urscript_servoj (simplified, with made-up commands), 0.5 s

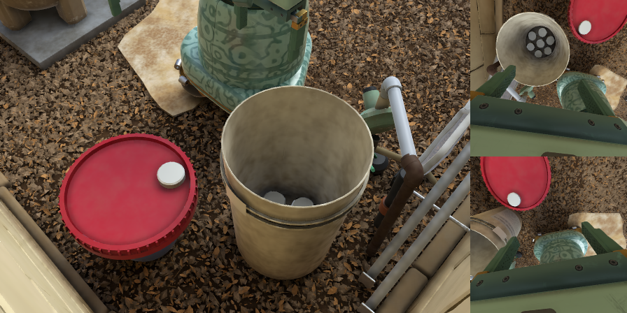R joints 126 17 -95 113 -114 99 -115, 478 9 729, 0 0 -100, 0 -100 0, 110. L joints -63 85 114 137 157 -135 96, 387 411 799, 2 0 -100, 1 -100 0, 110. Torso joints 40. Camera 856 812 1326, -39 -41 -82, -70 71 -2
right: servoj([2.1918, 0.3036, -1.6651, 1.9767, -1.9952, 1.7335, -2.0109])
right: rq_move(0)
left: servoj([-1.1021, 1.4856, 1.9927, 2.3966, 2.7406, -2.3635, 1.6675])
left: rq_move(0)
set_torso([0.040])

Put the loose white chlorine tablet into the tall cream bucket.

right: servoj([2.2947, 0.3009, -1.7261, 2.0165, -1.9127, 1.6416, -1.9445])
left: servoj([-0.9113, 1.4694, 1.8589, 2.4167, 2.7943, -2.4150, 1.7114])
set_torso([0.019])
